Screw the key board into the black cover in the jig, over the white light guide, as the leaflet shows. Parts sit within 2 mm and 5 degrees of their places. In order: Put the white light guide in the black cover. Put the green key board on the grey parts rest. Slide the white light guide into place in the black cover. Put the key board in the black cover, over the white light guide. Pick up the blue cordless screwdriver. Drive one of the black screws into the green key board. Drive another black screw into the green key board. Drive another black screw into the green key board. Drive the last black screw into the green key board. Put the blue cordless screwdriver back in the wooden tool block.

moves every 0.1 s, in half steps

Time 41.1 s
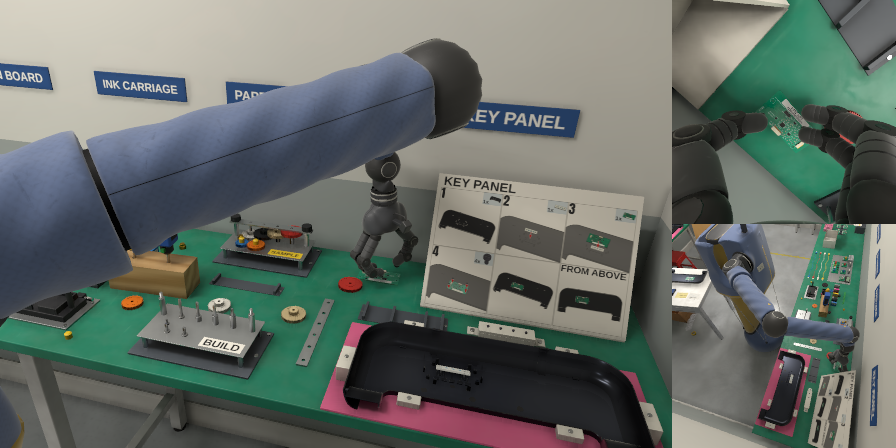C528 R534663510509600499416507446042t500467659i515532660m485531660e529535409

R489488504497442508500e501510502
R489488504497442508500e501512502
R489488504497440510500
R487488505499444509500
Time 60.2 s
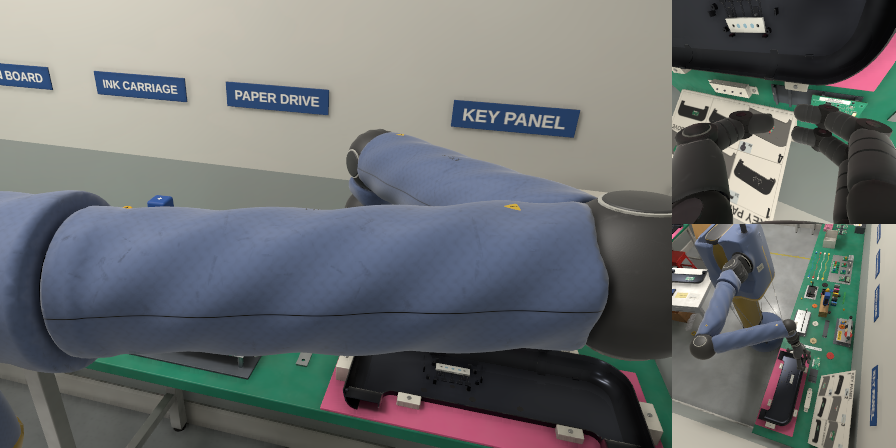C528 R542643452541584537413523543021t500477658i515521660m485520660e552550325

R526496460515566535500t500501501i500500501m500501500e497500471
R527496460508568538500i500501501
R526498462502568540500i500502501m500502501
R528502461499566541500
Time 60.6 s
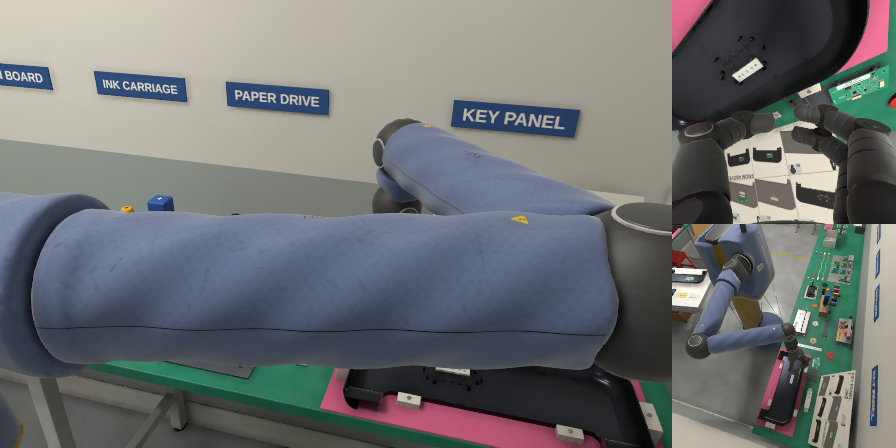C528 R548643444532591526441498581020t500478659i515521660m485520660e552550320

R528504461494566541500
R530510461491566538500
R529518463488566537500
R527530464487566533500
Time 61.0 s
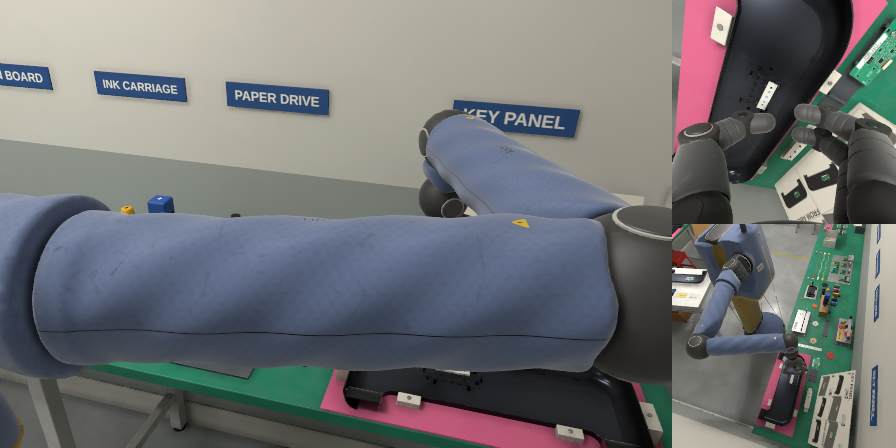C528 R554646435513599510487492599020t500478659i515521660m485521660e552550321

R522538468487560527500e502496521
R516542479491548516500e502502521
R506536489494532507500e502508516
R499530492e501506508
